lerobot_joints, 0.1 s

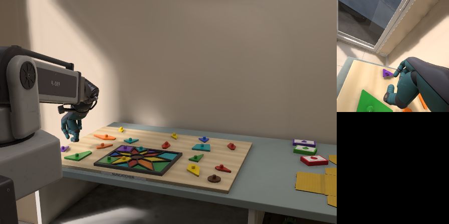R joints -21 76 33 34 -55 -65, 536 285 58, 0 -1 -100, 32 95 -1, 9, tips 18 28 104, 18 67 105, 7 36 86, -9 31 78, -18 32 70. Torso joints 685. Base. Camera -396 -684 489, 83 49 -24, 51 -86 0
{"j1.pos": -20.7, "j2.pos": 75.7, "j3.pos": 32.5, "j4.pos": 33.9, "j5.pos": -55.2, "j6.pos": -65.2, "grip.pos": 10, "thumb_x.pos": 17.8, "thumb_y.pos": 27.6, "thumb_z.pos": 104.2, "index_x.pos": 17.6, "index_y.pos": 67.1, "index_z.pos": 105.0, "middle_x.pos": 6.7, "middle_y.pos": 36.2, "middle_z.pos": 86.2, "ring_x.pos": -8.6, "ring_y.pos": 31.5, "ring_z.pos": 78.1, "little_x.pos": -18.3, "little_y.pos": 32.4, "little_z.pos": 69.7, "t1.pos": 685.5, "forward.pos": 0.0, "left.pos": 0.0, "turn_left.pos": 0.0}

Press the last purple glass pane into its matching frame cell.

{"j1.pos": -24.2, "j2.pos": 75.3, "j3.pos": 44.0, "j4.pos": 32.7, "j5.pos": -52.2, "j6.pos": -60.2, "grip.pos": 10, "thumb_x.pos": 17.7, "thumb_y.pos": 27.6, "thumb_z.pos": 104.2, "index_x.pos": 18.1, "index_y.pos": 66.5, "index_z.pos": 105.0, "middle_x.pos": 6.6, "middle_y.pos": 36.4, "middle_z.pos": 86.5, "ring_x.pos": -8.7, "ring_y.pos": 31.3, "ring_z.pos": 77.5, "little_x.pos": -18.1, "little_y.pos": 32.5, "little_z.pos": 70.4, "t1.pos": 685.5, "forward.pos": -0.1, "left.pos": 0.0, "turn_left.pos": 0.0}
